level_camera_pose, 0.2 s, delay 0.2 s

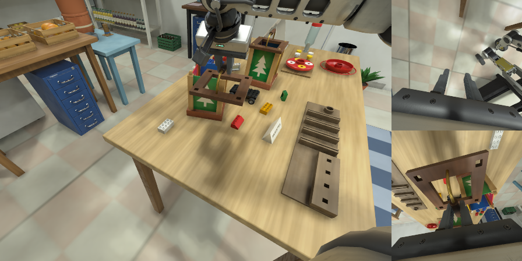R 79 215 454, 19 88 45, -93 0 38, 15. L -442 260 108, 0 100 1, 86 0 -51, 36. Base. Head -20 45. Camera 1262, 0 71 71, 100 0 0
R520554363519588545407500538015 L389565277500600501586500449036 B500500500 E500500

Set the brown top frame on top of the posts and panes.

R516549387515587547405500531009
